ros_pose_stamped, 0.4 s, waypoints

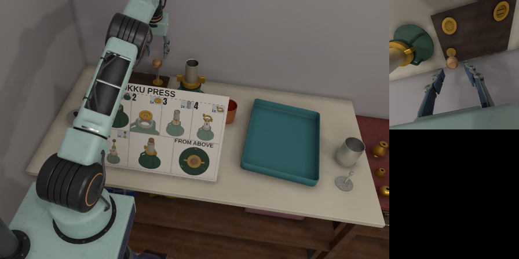R 761 -23 181, 22 1 -98, -1 100 1, 60. Base. Camera -319 -268 964, 67 4 -75, 13 -99 6
pose: {position: {x: 0.7607, y: -0.0230, z: 0.1813}, orientation: {x: -0.003, y: 0.994, z: 0.007, w: 0.111}}
gripper: {position: 0.0598}
base: {forward: 0.0000, left: 0.0000, turn_left: 0.000}

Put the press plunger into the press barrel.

pose: {position: {x: 0.7578, y: -0.0276, z: 0.1379}, orientation: {x: -0.002, y: 0.994, z: 0.003, w: 0.111}}
